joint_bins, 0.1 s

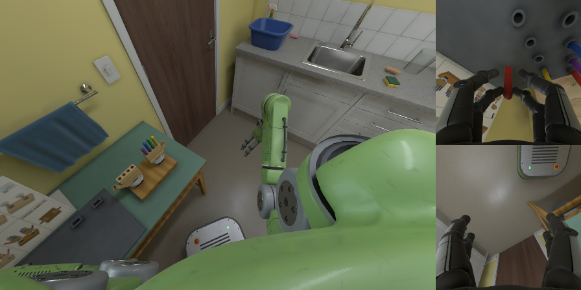R joints 26 -40 91 66 105 165 -11, 381 -341 219, 0 0 -100, 0 100 0, 126, tips 18 -74 147, 18 74 147, -18 74 147, -18 -74 147. L joints 70 -7 33 88 137 109 72, 214 662 124, 1 43 -90, -100 3 1, 32, tips 19 24 147, 18 -24 147, -18 -15 147, -18 14 147. Torso joints 736. Base. Camera 97 -24 810, 51 -20 -84, -36 -93 0

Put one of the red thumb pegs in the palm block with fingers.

128 128 128 128 128 128 128 255 128 128 128 128 128 128 128 128 128 128 128 128 120 133 130 123 128 135 122 65 128 128 128 128 128 128 128 128 128 128 128 128 128 128 128 128
